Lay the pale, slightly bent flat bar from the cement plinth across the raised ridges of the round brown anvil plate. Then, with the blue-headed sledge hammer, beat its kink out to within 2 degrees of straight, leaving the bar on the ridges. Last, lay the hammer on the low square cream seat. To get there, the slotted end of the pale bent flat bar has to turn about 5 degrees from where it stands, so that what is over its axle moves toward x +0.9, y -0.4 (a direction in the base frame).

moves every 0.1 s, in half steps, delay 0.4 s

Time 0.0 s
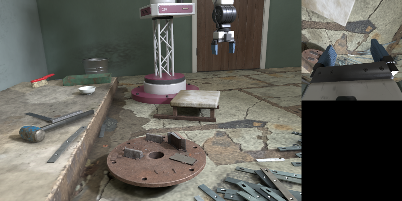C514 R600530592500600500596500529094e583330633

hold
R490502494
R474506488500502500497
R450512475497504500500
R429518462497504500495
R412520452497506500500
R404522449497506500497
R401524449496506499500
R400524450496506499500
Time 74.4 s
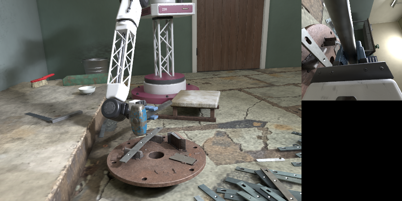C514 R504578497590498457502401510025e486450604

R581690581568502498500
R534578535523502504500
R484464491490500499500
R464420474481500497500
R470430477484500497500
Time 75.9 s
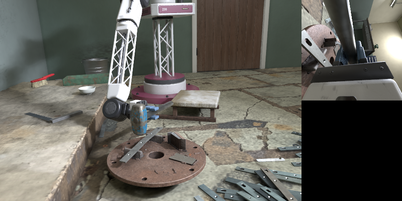C514 R504578498590497456502401512025e486450604

R558630561543504500500
R495486493497500503500
hold
hold
hold
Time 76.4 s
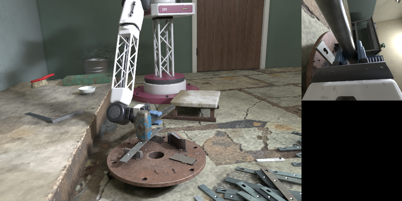C514 R508585501590500456502400504026e488454605

hold
R488470492489500501500
R479446484479502500500
R479448482477502502500
R492474491
hold
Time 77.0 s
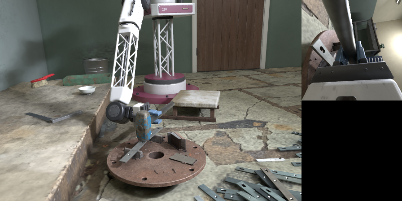C514 R508584500590501457502400503025e488453604

R500492497495500503500
hold
hold
R481438473473500503500
R470406458460500503500
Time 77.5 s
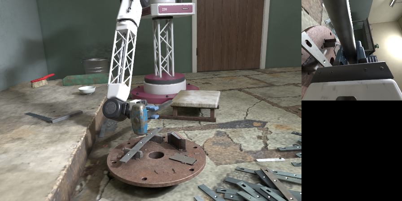C514 R505578498590497456501401510025e486450604

R504494490497500503500
R562640554552500501500
R579686582567502500500
R528558529515504505500
R479456487490500499500
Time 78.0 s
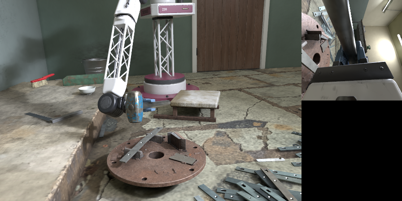C514 R501566492590492457503403525025e485446603

R464420471483498496500
R471436475487498497500
R486464488
R495482493
hold
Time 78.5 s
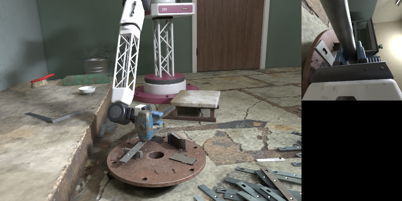C514 R508583499590500456504400508027e489454605

hold
hold
R500492500
R491476495486500504500
R463426473466500505500
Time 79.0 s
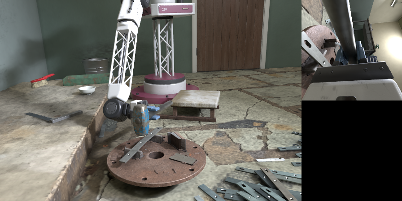C514 R505578497590498457502400510025e487451604

R455418469466500505500
R503520508509500502500
R565654565557502499500
R575670576559504499500
R520538520507502504500
R475446483489500498500
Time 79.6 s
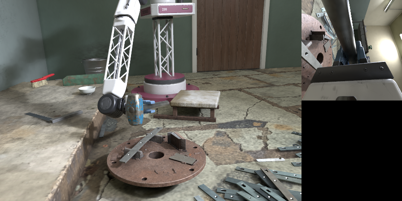C514 R500568493590493457504403524025e484446603

R462424470488500495500
R473446476493500496500
R488464490493500499500
hold
hold
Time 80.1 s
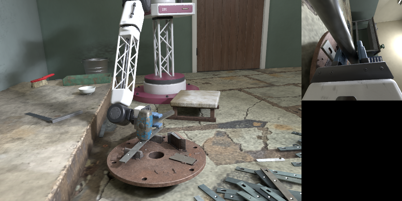C514 R507585500590502456505400507025e488454605

hold
R500492497492500503500
hold
R491472489483498504500
R468418470462498507500
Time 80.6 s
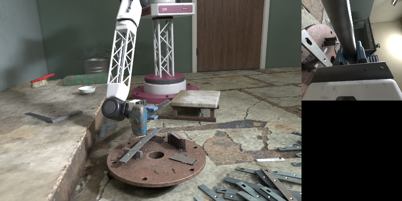C514 R504578497590498456502400508025e486450604

R467422468465498507500
R513532509510500504500
R568662565558502500500
R573666571557504499500
R517532517505502504500
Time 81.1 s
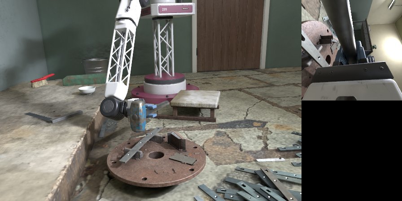C514 R501572495590495457503402519025e485448604

R476446485489500498500
R462416470484498497500
R474440478487498497500
R486466488
hold
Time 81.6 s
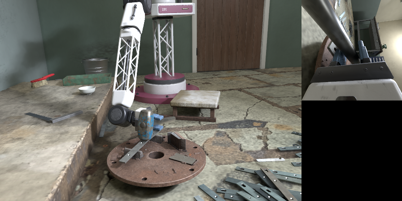C514 R509590501590505456507400503033e489457606

R500494500497500503500
hold
hold
hold
hold
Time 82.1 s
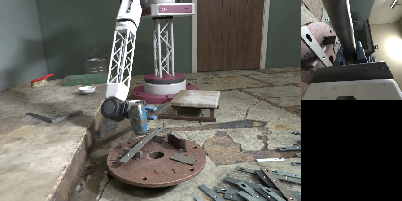C514 R503578497590498457504401512025e486451605

hold
R500490497
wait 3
R476440479473500500500
R464408466463500500500
R498492496500500500500
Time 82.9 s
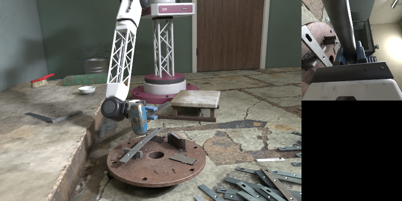C514 R503578496590499457505401511025e486451604

R558632558552500498500
R580688588568502495500
R529568533518504500500
R482460487490500499500
R462420470481498497500
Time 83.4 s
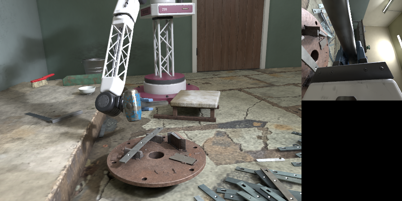C514 R500569492590495457504402521025e484447604

R471440475490498494500
R488464490495500496500
R495478493
hold
hold
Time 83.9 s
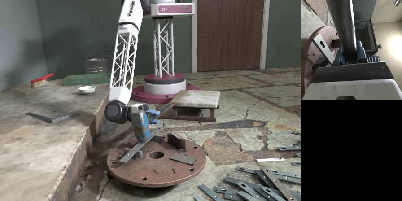C514 R505582498590500456504400509027e487453605

R500494500495500503500
hold
R494480495489500504500e495488493
R476430476468498507500e486466488
R467410468458498509500e482458487
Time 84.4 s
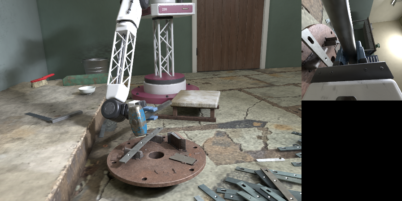C514 R503578497590497456501400508025e486452605

R504504501499500504500e501500496
R556638557552502498500e528566511
R577684583566504497500e538592520
R528560529516504503500e515528505
R484458488493498499500e489474491
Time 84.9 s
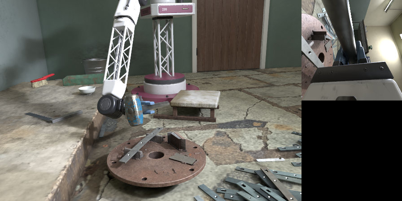C514 R499568493590493458504403525025e484447604

R465418470484498497500e478458486
R473434474486498498500e484468488
R488466487490500499500e491484492
R495480493e497490495
Re498494496
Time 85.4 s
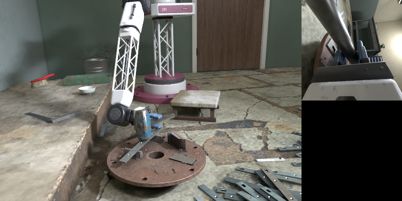C514 R507587501590502456505400506027e488455606

hold
R500490497
R489482498492500503500
R472468499485498502500
R449448498478498504500
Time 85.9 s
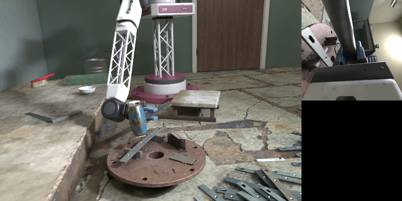C514 R503579497590498456503401510025e486452605

R432432499473500503500
R430430498475500502500
R445444500480500501500
R466464500486500501500
R486480498
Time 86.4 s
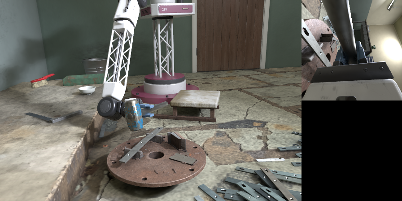C514 R500575497590496457503401516025e482449605

hold
hold
hold
R512494492495500506500
R529496485496500510500
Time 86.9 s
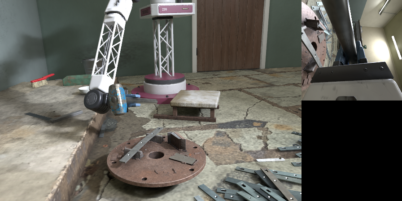C514 R486563497590490458503405530025e475443606

R548498475497500513500
R557498470499500513500
R549496474499500513500
R534494482498500511500
R516492490
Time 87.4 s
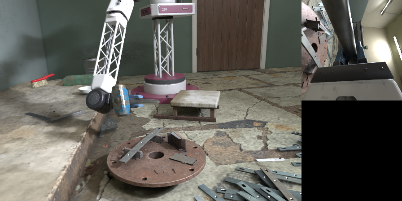C514 R490564495590493458506405529025e477443605

R510508501502500504500
R532580533528504501500
R569664568558508500500
R578684581562510501500
R531566535517504504500
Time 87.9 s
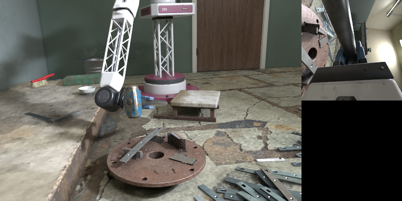C514 R500565491591500458512404526025e484441602

R482460493491498498500
R465420473483496496500
R471440475488496495500
R485464490494498498500
R494478495
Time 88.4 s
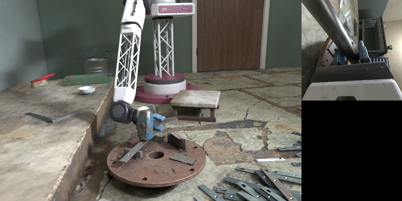C514 R510590500589513456514401499031e490453604

hold
R500494500496500502500
R498492499493500502500
R486456485476498503500
R469402465455496506500e482454487
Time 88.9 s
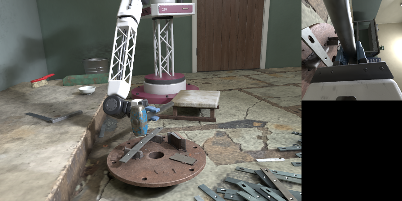C514 R505579496590508457511401505025e487447603

R489446480476500503500e494472489
R536574529528504501500e518532500
R579690582569508497500e542594515
R554630560541506501500e531564511
R500500506496502505500e498496496
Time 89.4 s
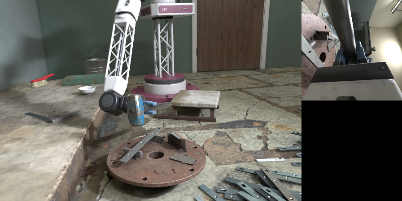C514 R502568492590501457512403523025e485444603

R470430479482498500500e481462489
R467420471479498497500e479462490
R478450483486498498500e485480493
R489472491e492488493
R500494497500500500500e498494496
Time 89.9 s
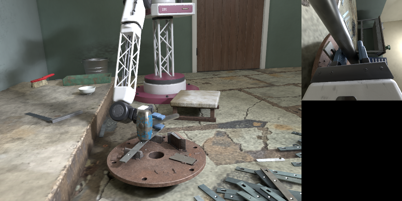C514 R510587500589511456513401501027e490452604

R500494500
R500490500495500503500
R497486497
R497478495489498504500
R481430476468496504500
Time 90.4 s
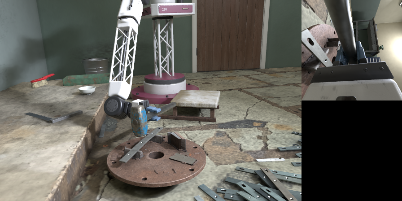C514 R506580497590506456509401505025e487447603

R477406462458496506500
R510500495496500505500
R556632551548506499500
R575688581566508497500
R529572533520504504500
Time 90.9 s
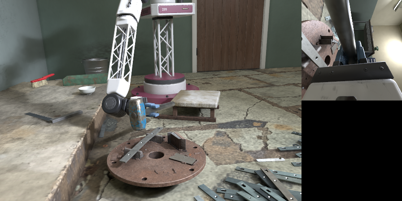C514 R504571494590501457510402518025e486445602

R485462490492500501500
R467420471481498497500
R471430475483496496500
R485458487
R494478492493500502500
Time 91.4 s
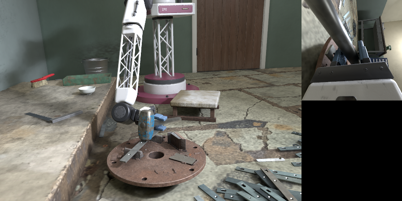C514 R512590500589512456513401500031e491453604

hold
hold
hold
R477434480470496503500
R465400470459496501500
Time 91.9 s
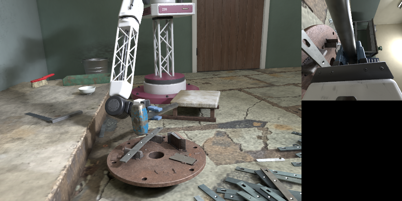C514 R508579496590506456510401508025e488447603

R497484495495500503500
R555628550548504502500
R578692581567508500500
R531578535522506506500
R485462493490500499500
